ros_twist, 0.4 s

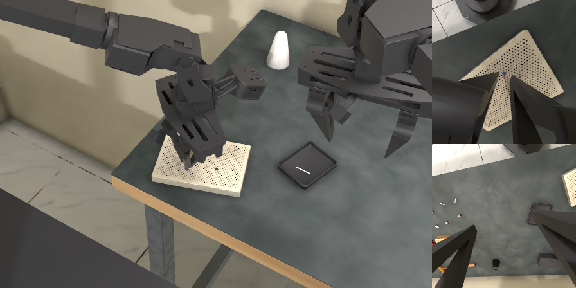R 380 -181 198, 5 -9 -99, -7 99 -9, 66. L 364 50 34, 1 -1 -100, 55 83 0, 14. Camera -139 -268 732, 59 32 -74, 51 -86 3

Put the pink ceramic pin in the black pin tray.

right_twist: {linear: {x: 0.000, y: 0.000, z: 0.000}, angular: {x: 0.00, y: 0.00, z: 0.00}}
right_gripper: {position: 0.066}
left_twist: {linear: {x: 0.000, y: -0.001, z: -0.015}, angular: {x: 0.00, y: 0.00, z: 0.00}}
left_gripper: {position: 0.014}
